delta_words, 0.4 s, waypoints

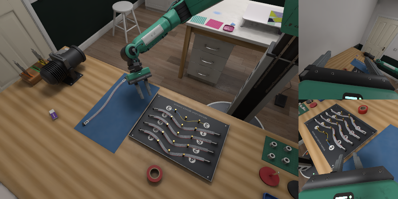R -29 637 487, 33 71 -62, -88 0 -48, 31. L 380 216 39, -100 9 4, 3 -12 99, 110. Camera 710, -2 81 58, 100 2 0

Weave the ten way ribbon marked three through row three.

R left 30 up 7 away 46 tipnear 1 cw 28 L right 0 tipaway 0
